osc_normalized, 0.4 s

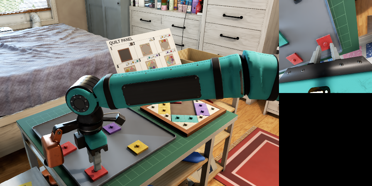R 607 475 907, 0 0 -100, -99 10 0, 30. Camera 92 699 1411, 71 -54 -45, -61 -79 -1

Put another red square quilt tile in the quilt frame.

[0.000, -0.004, -0.066, 0.000, 0.000, 0.000, 0.46]
